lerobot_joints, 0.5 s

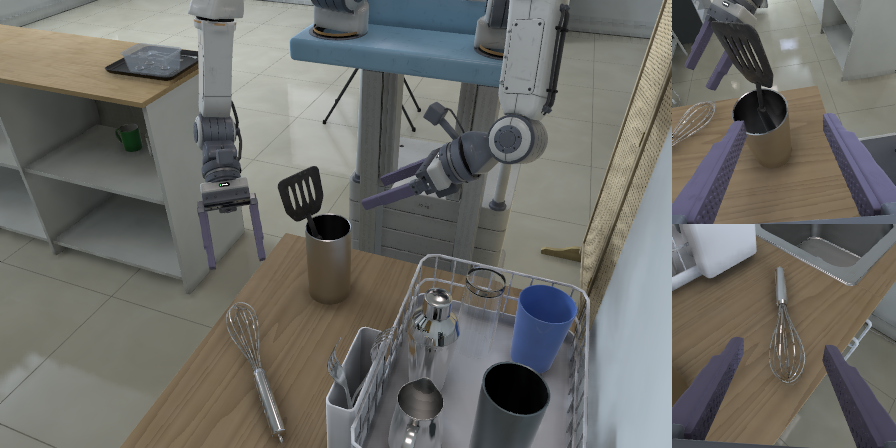R joints 12 66 102 124 48 12, 838 -154 958, 66 49 -57, 60 -80 0, 72. L joints 9 53 101 62 64 28, 700 52 1057, -7 -82 -57, -100 8 0, 70. Torso joints 876. Camera 1431 265 1544, -75 -30 -59, -37 93 -1
{"right_j1.pos": 12.4, "right_j2.pos": 66.3, "right_j3.pos": 102.2, "right_j4.pos": 123.5, "right_j5.pos": 48.1, "right_j6.pos": 11.9, "right_grip.pos": 90, "left_j1.pos": 8.6, "left_j2.pos": 53.4, "left_j3.pos": 101.3, "left_j4.pos": 62.4, "left_j5.pos": 64.2, "left_j6.pos": 27.6, "left_grip.pos": 87, "t1.pos": 876.4}

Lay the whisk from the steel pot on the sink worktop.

{"done": true}
